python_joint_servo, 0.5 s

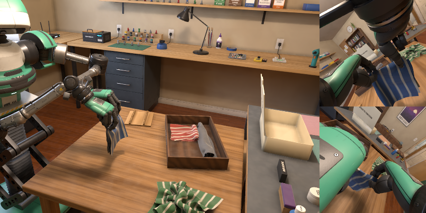R joints 60 13 -42 92 25 -82 31, 612 -7 931, 9 6 -99, 96 26 11, 0, tips 16 42 122, 23 57 124, 6 57 124, -10 43 56, -22 42 51. L joints 81 35 -85 114 4 -93 91, 586 78 949, 54 13 -83, -80 -21 -56, 0, tips 16 -40 123, 24 -55 125, 5 -55 125, -11 -42 56, -22 -42 51. Torso joints 216. Base. Camera 1130 -719 1425, -35 84 -42, 91 41 4
right.servo_j([1.045, 0.227, -0.732, 1.604, 0.431, -1.439, 0.536])
right.gripper.move(0.000)
right.move_thumb(0.016, 0.042, 0.122)
right.move_index(0.023, 0.057, 0.124)
right.move_middle(0.006, 0.057, 0.124)
right.move_ring(-0.010, 0.043, 0.056)
right.move_little(-0.022, 0.042, 0.051)
left.servo_j([1.419, 0.606, -1.489, 1.984, 0.065, -1.615, 1.584])
left.gripper.move(0.000)
left.move_thumb(0.016, -0.040, 0.123)
left.move_index(0.024, -0.055, 0.125)
left.move_middle(0.005, -0.055, 0.125)
left.move_ring(-0.011, -0.042, 0.056)
left.move_little(-0.022, -0.042, 0.051)
torso.move(0.216)
base.move(0.000, 0.000, 0.000)

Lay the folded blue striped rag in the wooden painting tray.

right.servo_j([1.046, 0.226, -0.733, 1.606, 0.429, -1.442, 0.537])
right.move_thumb(0.017, 0.055, 0.117)
right.move_index(0.022, 0.050, 0.122)
right.move_middle(0.006, 0.051, 0.121)
right.move_ring(-0.011, 0.043, 0.056)
left.servo_j([1.418, 0.611, -1.490, 1.992, 0.062, -1.618, 1.584])
left.move_thumb(0.017, -0.055, 0.117)
left.move_index(0.022, -0.047, 0.122)
left.move_middle(0.005, -0.047, 0.121)
left.move_ring(-0.011, -0.043, 0.056)
base.move(0.058, 0.063, 0.093)
